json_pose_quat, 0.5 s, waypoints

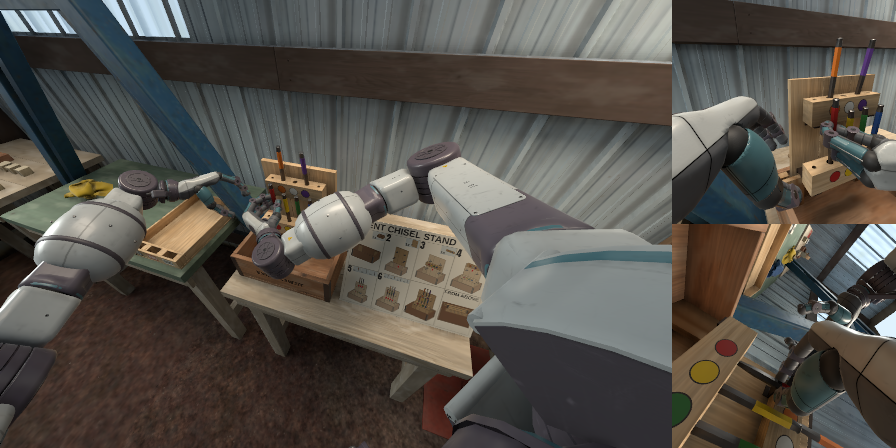R 728 -177 270, 69 -73 1, 73 69 1, 8, tips 22 44 153, 29 72 155, 6 73 155. L 810 -78 259, -30 -56 -77, -53 77 -36, 69, tips 21 -13 153, 30 -102 154, 6 -103 154. Base. Head -32 44. Camera 122 -44 735, 61 -38 -69, -53 -85 0
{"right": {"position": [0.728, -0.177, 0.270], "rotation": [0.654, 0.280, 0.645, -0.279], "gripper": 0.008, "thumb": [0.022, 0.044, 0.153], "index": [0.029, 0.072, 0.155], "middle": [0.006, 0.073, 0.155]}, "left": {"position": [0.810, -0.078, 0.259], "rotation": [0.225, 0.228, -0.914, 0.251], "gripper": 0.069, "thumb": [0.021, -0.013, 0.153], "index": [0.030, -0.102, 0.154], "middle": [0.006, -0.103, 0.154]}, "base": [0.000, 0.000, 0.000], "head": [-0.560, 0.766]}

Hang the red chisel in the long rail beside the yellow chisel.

{"right": {"position": [0.729, -0.178, 0.257], "rotation": [0.651, 0.281, 0.647, -0.279], "gripper": 0.000, "thumb": [0.023, 0.052, 0.151], "index": [0.030, 0.065, 0.153], "middle": [0.006, 0.069, 0.153]}, "left": {"position": [0.810, -0.077, 0.259]}}
